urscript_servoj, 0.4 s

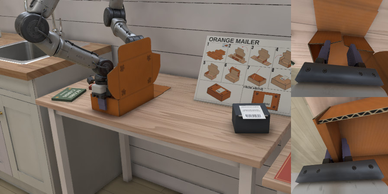R joints -35 30 -37 102 -3 -60 72, 36 -221 815, -2 -5 -100, 40 92 -5, 15. L joints -17 7 -53 97 -9 -82 -61, 126 -5 860, -1 0 -100, 90 -43 -1, 46. Torso joints 618. Base. Camera 572 -1533 1395, -24 90 -36, 97 24 -6
servoj([-0.6179, 0.5176, -0.6527, 1.7871, -0.0593, -1.0546, 1.2496]) # right
rq_move(214) # right
servoj([-0.2977, 0.1252, -0.9311, 1.6975, -0.1629, -1.4270, -1.0610]) # left
rq_move(131) # left
set_torso([0.618])
set_base([0.000, 0.000, 0.0000])

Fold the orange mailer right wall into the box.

servoj([-0.6140, 0.5277, -0.6524, 1.7526, -0.0250, -0.9689, 1.2379]) # right
rq_move(223) # right
servoj([-0.2944, 0.1270, -0.9302, 1.6772, -0.1635, -1.4009, -1.0596]) # left
rq_move(130) # left
set_base([0.000, 0.000, 0.0003])
